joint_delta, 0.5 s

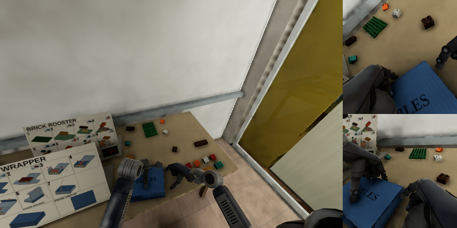R joints -62 -14 48 102 56 -53 -3, 388 -15 803, -15 67 -72, 95 29 7, 49, tips 15 3 125, 15 90 125, 6 44 75, -10 40 66, -21 39 60. L joints -29 4 13 109 -6 -87 19, 413 102 800, -19 -8 -98, -98 -4 19, 72, tips 13 13 123, 15 -105 124, 6 -44 75, -10 -40 66, -21 -39 60. Torso joints 569. Base. Camera 118 -7 1444, 79 -6 -61, -7 -100 0

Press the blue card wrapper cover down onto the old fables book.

R525487433474514595600499t500500500i500500500r500500500l500500500 L500484499484499539504489t501491502i500500500m500500500r500500500l500500500 B500500500
